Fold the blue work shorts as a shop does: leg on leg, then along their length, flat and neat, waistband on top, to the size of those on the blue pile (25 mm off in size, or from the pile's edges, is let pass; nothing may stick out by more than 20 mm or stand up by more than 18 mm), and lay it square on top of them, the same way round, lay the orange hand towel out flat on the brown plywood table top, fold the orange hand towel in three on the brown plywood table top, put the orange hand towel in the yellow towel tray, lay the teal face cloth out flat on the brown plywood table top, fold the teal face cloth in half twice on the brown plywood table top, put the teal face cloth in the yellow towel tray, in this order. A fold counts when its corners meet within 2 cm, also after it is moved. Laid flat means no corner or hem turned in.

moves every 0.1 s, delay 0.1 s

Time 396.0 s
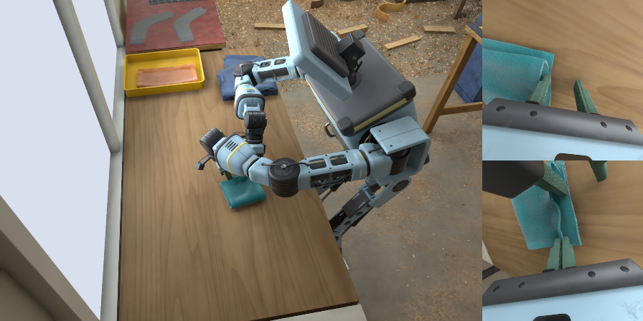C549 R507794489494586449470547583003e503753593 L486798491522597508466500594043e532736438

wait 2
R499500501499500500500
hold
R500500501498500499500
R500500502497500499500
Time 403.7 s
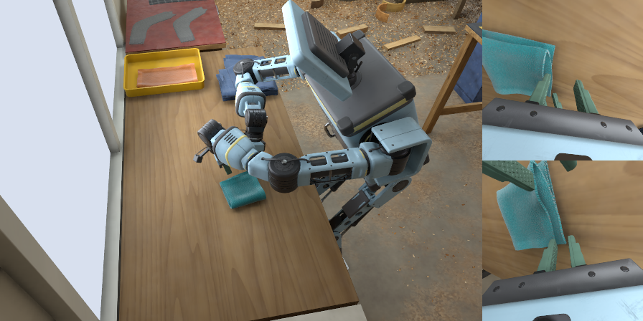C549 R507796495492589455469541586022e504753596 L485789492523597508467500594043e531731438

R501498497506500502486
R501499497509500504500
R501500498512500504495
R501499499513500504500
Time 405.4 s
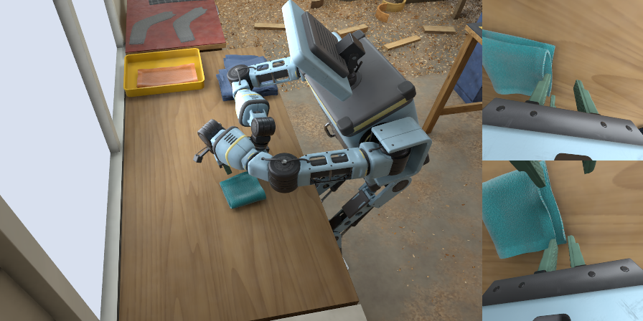C549 R507796495481597487466506594020e498746576 L485789492523597508467500594043e531731438

R499495503502500501508
R499491502503500501500
R499487500504500501508
R499485500
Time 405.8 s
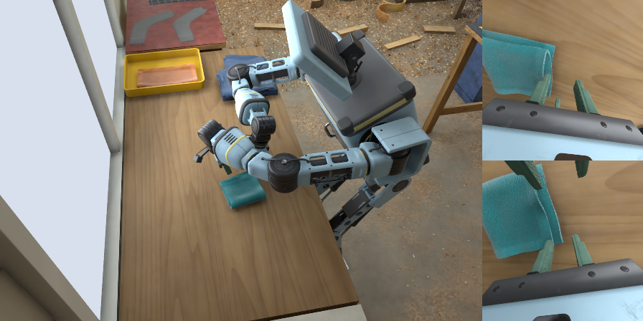C549 R506793496479597490466502594036e497745576 L485789492523597508467500594043e531731438

R500486500
R500491501
hold
hold
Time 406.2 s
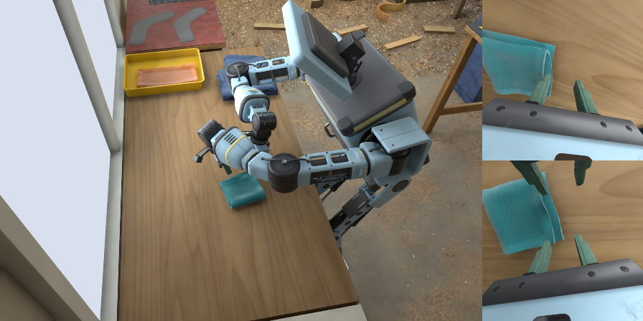C549 R506788496479597492466500594044e496741574 L485789492523597508467500594043e531731438

hold
R503500500500500501500 L503500498498500500500
R506499501 L508500496495500500500
R510499502500500502500 L512500493492500500500
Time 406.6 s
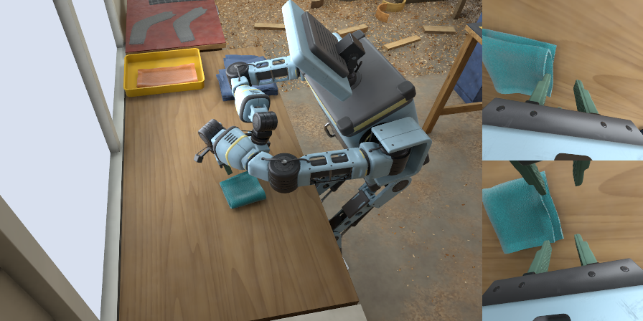C549 R507788496478597492466500594044e496741574 L486789491523597506467502594043e532731438

R513499502499500502503 L515501492490500500500
R514499502499500502500 L516502493490500500500
R513499501499500503503 L515502494490500500500
R513500500 L514505495490500499500
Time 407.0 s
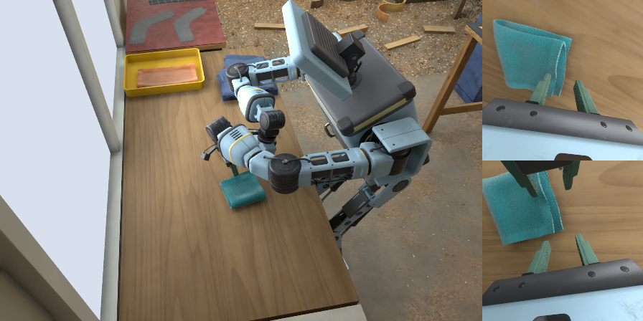C549 R512787497475596491466500594047e496742573 L492789488523597492467515593043e532729436

R513500500500500501500 L514509497490500497500
R509500500500500501500 L510513498491500496500
R506500499 L504514499493500497500
L501513499495500499500
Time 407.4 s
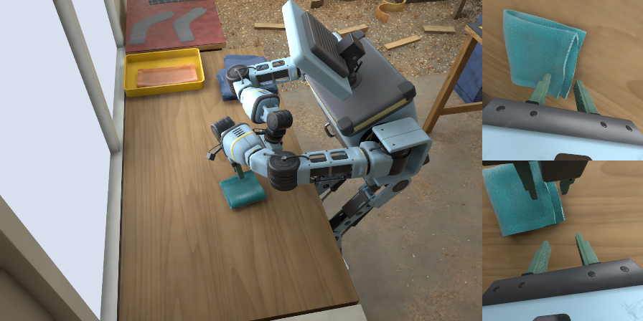C549 R517787497473596491466500594047e497742570 L497794487526594479468529590043e531729439

R501500499 L500510500
L500506500499500500500
hold
hold
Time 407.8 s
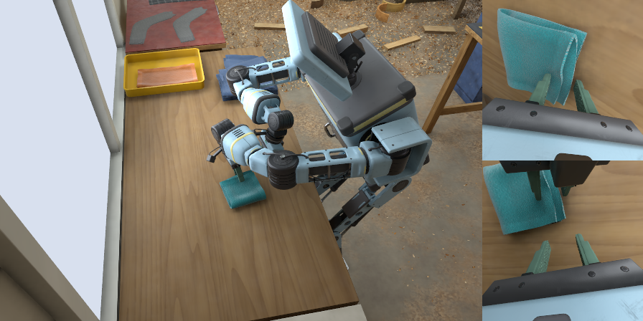C549 R518787496473596491466500594047e497743569 L497797486527593475468533589043e531732442

L501499499501500499493
L501499498501500499487
L501499497
L501499497500500500494
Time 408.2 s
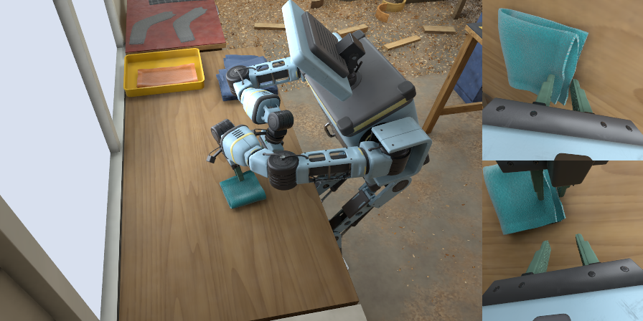C549 R518787496473596491466500594047e497743569 L498797486528593476468532589030e531732442

L501499497
L501499497500500500494
L501499497
L501499497500500500494
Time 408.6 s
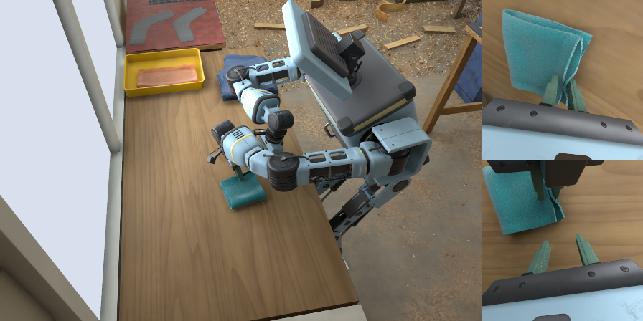C549 R518787496473596491466500594047e497743569 L498797485528593476468532589019e531731440

L501499497
L501499496500500500495
L501499496
L501499497
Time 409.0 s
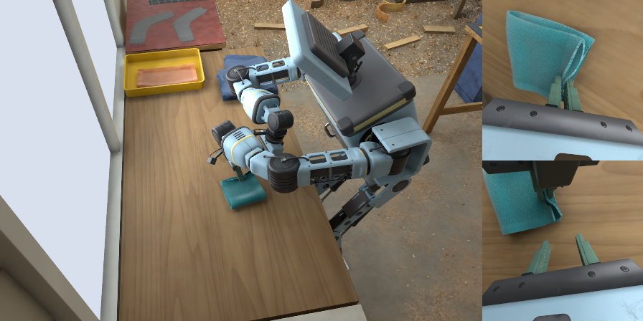C549 R518787497473596491466500594047e497743569 L499796483528593476468532589007e532731438

hold
L501500499
hold
hold
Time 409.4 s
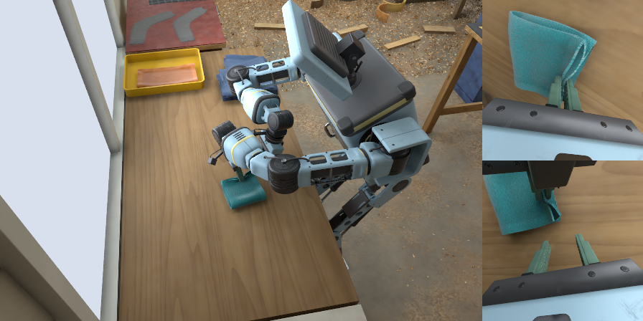C549 R518787497473596491466500594047e497743569 L499796482528593476468532589007e532731437

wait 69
L500497499
L500494498501500501500
L500491497502500502500
L500488496503500502500
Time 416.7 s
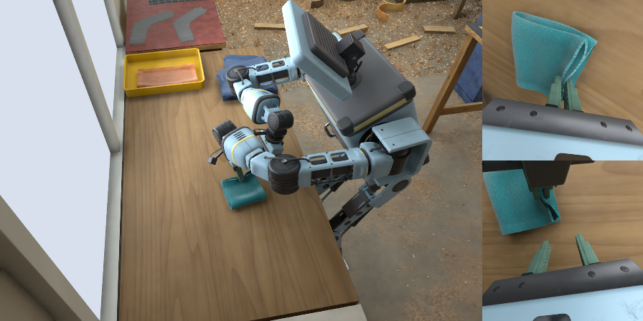C549 R518787497473596491466500594047e497743569 L499794482527594477468531590007e532730436

L501486497503500501500
L501487497503500501500
L501490497503500501500
L501492498
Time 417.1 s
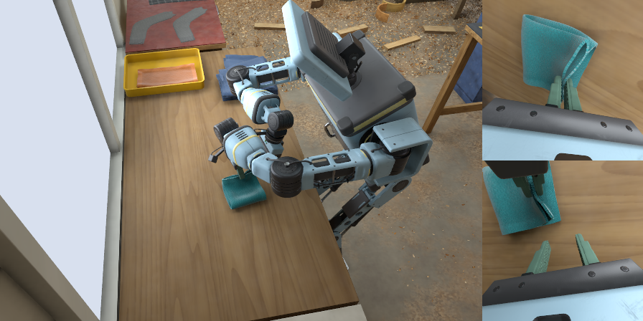C549 R518787497473596491466500594047e497743569 L499789480525595481467526591007e532727431

L501496499501500500500
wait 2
L500500500
L500499500
L500494498502500501500
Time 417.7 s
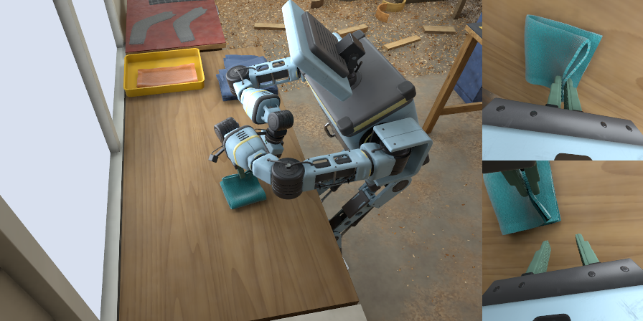C549 R518787496473596491466500594047e497743569 L500787480524595483467525591007e533726429

L501489496503500502500
L503483491504500502500
L504480488506501503500
L505480485506501503500
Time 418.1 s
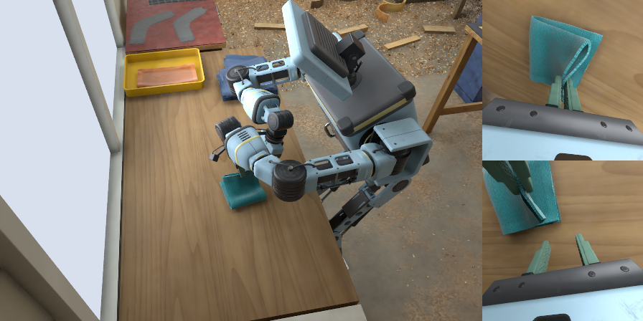C549 R518787496473596491466500594047e497743569 L500783478522597486467521592007e534724424

L506482483506500503500
L507485481505500503500
L507487479505500503500
L507490478505500503500
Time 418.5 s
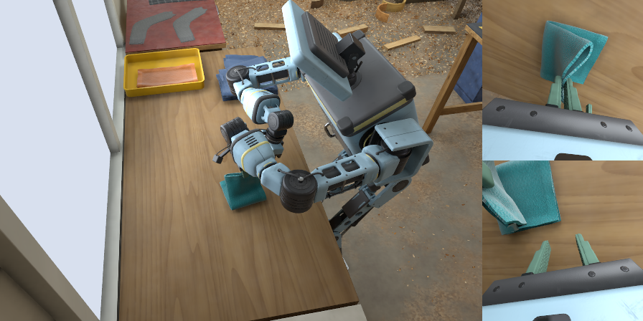C549 R518787496473596490466500594047e497743569 L503775471517598495467510594007e539721412

L508492477506500503500
L508494476506500503500
L508497475506500503500
L508499476506500503500e522501474
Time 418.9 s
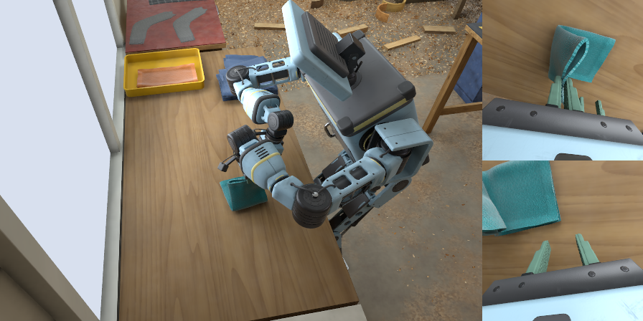C549 R518787496473596490466500594047e497743569 L506771461512599503467501594007e547721399

L508502477505500502500
L508505477505500502500
L508507476505500503500
L508509477505500503500
